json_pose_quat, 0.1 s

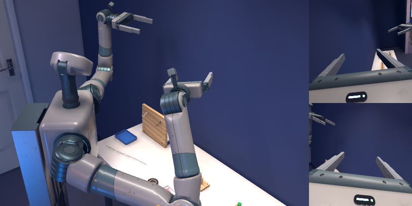R 534 2 729, 38 92 -7, 91 -36 21, 128. L 355 545 776, 86 -50 -7, -51 -85 -15, 128. Camera 333 -1094 1237, 4 87 -49, 100 -4 1
{"right": {"position": [0.534, 0.002, 0.729], "rotation": [0.315, -0.561, -0.471, -0.604], "gripper": 0.128}, "left": {"position": [0.355, 0.545, 0.776], "rotation": [0.129, 0.690, -0.243, 0.670], "gripper": 0.128}}

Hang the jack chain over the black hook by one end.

{"right": {"position": [0.534, 0.002, 0.753], "rotation": [0.315, -0.561, -0.470, -0.604]}, "left": {"position": [0.355, 0.545, 0.799], "rotation": [0.128, 0.690, -0.243, 0.670]}}
